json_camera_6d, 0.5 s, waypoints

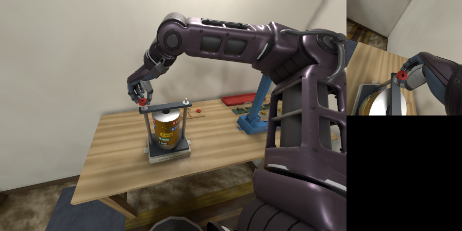R -98 -48 367, -2 74 67, -96 -21 21, 23, tips 12 22 104, 18 57 105, 3 58 105, -10 52 102, -23 54 92. Base. Head -20 42. Camera 501, 0 -74 -67
{"arm": {"position": [-0.098, -0.048, 0.367], "rotation": [-0.294, 0.641, -0.709, -0.956, -0.210, 0.206], "gripper": 0.023, "thumb": [0.012, 0.022, 0.104], "index": [0.018, 0.057, 0.105], "middle": [0.003, 0.058, 0.105], "ring": [-0.010, 0.052, 0.102], "little": [-0.023, 0.054, 0.092]}, "base": [0.000, 0.000, 0.000], "head": [-0.350, 0.733]}

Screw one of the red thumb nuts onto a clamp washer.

{"arm": {"position": [-0.098, -0.037, 0.378], "rotation": [-0.443, 0.604, -0.663, -0.896, -0.312, 0.316], "gripper": 0.009, "thumb": [0.013, 0.034, 0.101], "index": [0.017, 0.050, 0.103], "middle": [0.004, 0.052, 0.103], "ring": [-0.010, 0.052, 0.102], "little": [-0.023, 0.054, 0.092]}, "base": [0.000, 0.000, 0.000], "head": [-0.349, 0.733]}
